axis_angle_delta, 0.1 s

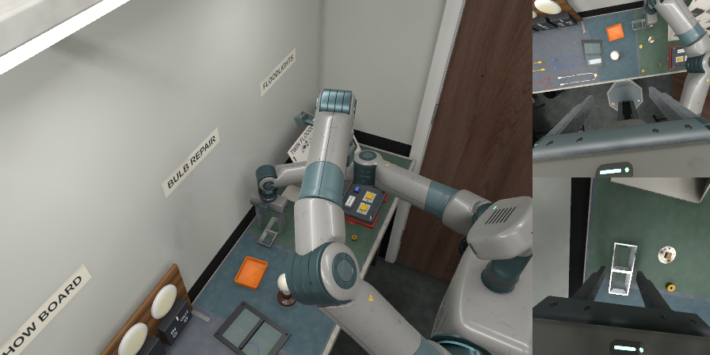R 760 -198 43, 0 0 -100, -100 -5 0, 72. L 461 -6 548, 0 0 -100, 0 -100 0, 128. Base. Camera 208 673 1329, 38 -60 -71, -87 -49 -6

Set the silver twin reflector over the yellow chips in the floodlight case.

right position: -0.2 0.2 -1.7
left position: 0.0 0.0 0.0; rotation: -0.05 -0.99 -0.10 0.1
base: 0.0 0.0 0.0
